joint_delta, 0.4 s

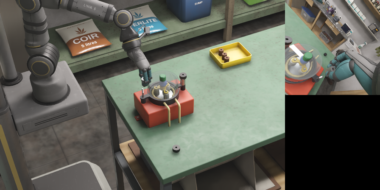R joints 27 -5 -9 113 -38 53 71, 330 -296 171, 1 -1 -100, 1 -100 1, 10, tips 13 28 104, 20 49 105, 5 51 105. Torso joints 498. Base. Camera -146 -1448 1173, 28 70 -65, 91 -41 -5

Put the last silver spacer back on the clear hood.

R495495509533482498539490t501512496i499494498m500494497 B500500500
